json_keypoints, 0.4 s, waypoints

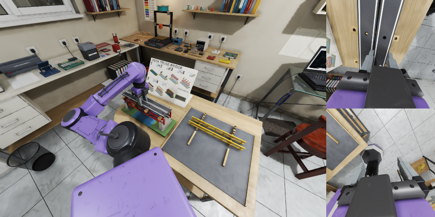R 397 -256 343, 0 0 -100, -1 -100 0, 94. L 209 577 174, 0 0 -100, -89 -45 0, 39. Head 62 47. Camera 87 71 649, 32 60 -73, 88 -47 0
{"right": {"points": [397.4, -256.7, 462.5, 398.0, -199.4, 342.7, 397.0, -313.3, 342.3]}, "left": {"points": [209.0, 576.7, 293.9, 182.6, 564.0, 173.9, 235.3, 590.6, 173.9]}, "head": [1.083, 0.819]}

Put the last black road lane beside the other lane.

{"right": {"points": [397.4, -256.7, 462.6, 398.0, -199.3, 342.8, 397.0, -313.3, 342.4]}, "left": {"points": [209.1, 577.0, 291.9, 187.1, 566.4, 171.9, 231.0, 588.6, 172.0]}, "head": [1.080, 0.819]}
